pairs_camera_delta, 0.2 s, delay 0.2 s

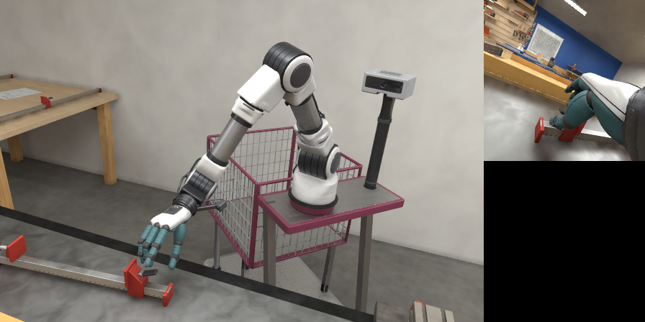R -184 232 866, -20 96 -20, -42 -27 -87, 54, tips 26 20 125, 21 106 124, 4 72 125, -12 77 122. Camera 667, 6 -91 -41

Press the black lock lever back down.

position x=+7 y=+3 z=-1 rotation rx=+0.0 ry=-0.1 rz=-0.1 grip=+1 thumb thumb_x=+0 thumb_y=+0 thumb_z=+0 index index_x=+0 index_y=+0 index_z=+0 middle middle_x=+0 middle_y=+0 middle_z=+0 ring ring_x=+0 ring_y=+0 ring_z=+0
